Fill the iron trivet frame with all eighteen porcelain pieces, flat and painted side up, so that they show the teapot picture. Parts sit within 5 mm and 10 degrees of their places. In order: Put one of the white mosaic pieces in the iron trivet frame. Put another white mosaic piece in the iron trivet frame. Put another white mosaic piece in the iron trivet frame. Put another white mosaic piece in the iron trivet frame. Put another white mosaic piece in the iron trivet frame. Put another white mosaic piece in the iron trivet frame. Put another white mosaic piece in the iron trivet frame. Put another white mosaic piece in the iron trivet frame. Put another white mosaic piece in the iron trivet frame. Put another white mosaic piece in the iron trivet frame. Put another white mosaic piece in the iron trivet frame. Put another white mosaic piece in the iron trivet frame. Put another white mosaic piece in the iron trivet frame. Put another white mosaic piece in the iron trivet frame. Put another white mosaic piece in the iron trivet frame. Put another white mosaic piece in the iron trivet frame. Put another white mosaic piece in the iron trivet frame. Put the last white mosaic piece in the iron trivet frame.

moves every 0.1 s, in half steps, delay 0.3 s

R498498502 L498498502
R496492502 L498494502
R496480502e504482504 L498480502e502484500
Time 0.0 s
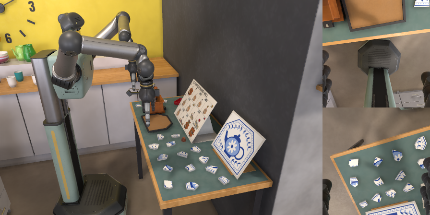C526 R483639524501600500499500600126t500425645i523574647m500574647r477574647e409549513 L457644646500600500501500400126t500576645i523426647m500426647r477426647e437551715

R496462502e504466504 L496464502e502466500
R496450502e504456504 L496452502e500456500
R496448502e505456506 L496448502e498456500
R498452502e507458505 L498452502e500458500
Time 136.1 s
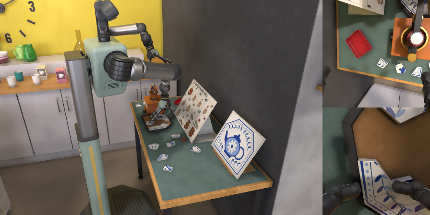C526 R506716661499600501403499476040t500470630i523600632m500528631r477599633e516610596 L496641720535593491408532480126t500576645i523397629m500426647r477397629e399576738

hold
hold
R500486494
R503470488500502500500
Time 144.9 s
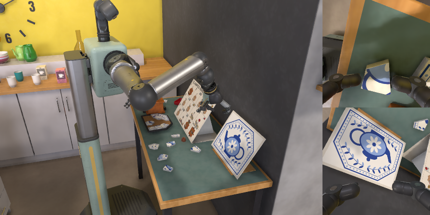C526 R567636522537588530424510565041t500470630i523600632m500528631r477602629e481588460 L451720727501600493589502545037t500529629i523399631m500474630r477399631e399594738

L498502501t500498500i500498498m500502500r500498498
L498504501t500495500m500505500
Lt500491500m500508500
Lt500490500m500505500
Lt500501499m500501499
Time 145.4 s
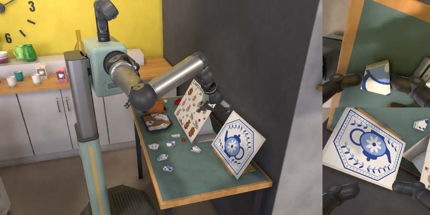C526 R567636522537588530424510565041t500470630i523600632m500528631r477602629e481588460 L451720727501600493589502545036t500528629i523400631m500474630r477400631e399594738

Lt500499497i500499499m500508496r500499499
Lt500499497i500501500m500509496r500501500
Lt500496498i500501501m500509497r500501501
L498496499t500495498i500501500r500501500
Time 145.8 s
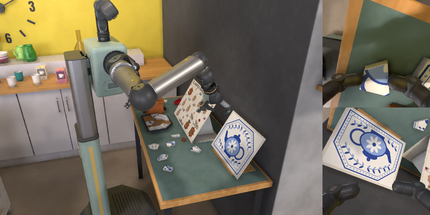C526 R567636522537588530424510565041t500470630i523600632m500528631r477602629e481588460 L451720727502600493589502545031t500525630i523400632m500477631r477400632e399594738

L498492499t500494498i500500499m500509497r500500499
L498488499t500493497i500501500m500510496r500501500
L500484500t500492497i500505503m500511495r500505503
L500488500i500504503m500512495r500504503
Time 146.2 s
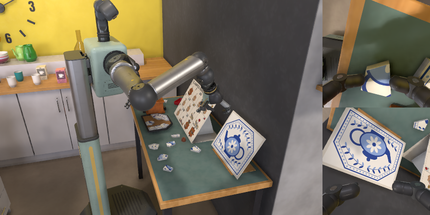C526 R567636522537588530424510565041t500470630i523600632m500528631r477602629e481588460 L451720727501600493589502545030t500526629i523403634m500478630r477403634e399594738

hold
L498498499t500491496i500503502m500514494r500503502
Lt500490496i500504503m500515493r500504503
L498496499
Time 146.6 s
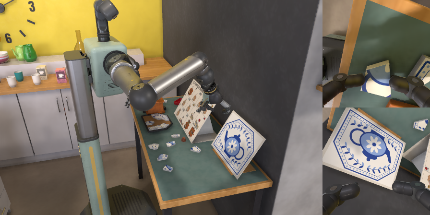C526 R567636522537588530424510565041t500470630i523600632m500528631r477602629e481588460 L451718727501600493589502545030t500526629i523407637m500478631r477407637e397594738

L497486497500498500500t500489495i500503502m500516492r500503502
L495472490500494500500t500488495i500503502m500517492r500503502
L484456468501482502500t500488494m500518491
L471446442501470504500
L467446413501454504500t500487494i500502501m500520490r500502501
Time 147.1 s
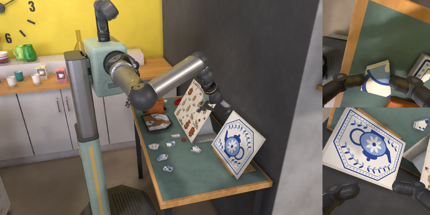C526 R567636522537588530424510565041t500470630i523600632m500528631r477602629e481588460 L451716726501600493589502546030t500526629i523411639m500478631r477411639e396593738

L471452392503442505500
L498468385503438505500t500486493i500503502m500521489r500503502
L527480383501438504500m500522488
L545492382501444504500
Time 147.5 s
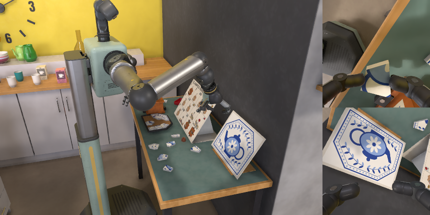C526 R567636522537588530424510565041t500470630i523600632m500528631r477602629e481588460 L445705711501600494572503569030t500526630i523414641m500478631r477414641e388591736

L549498381501454504500t500484492i500503501m500523487r500503501
L541500379499470504500e668532480
L537502373499486502500t500484491i500503501m500524486r500503501
L545504380502508501500t500483491i500502501m500525485r500502501
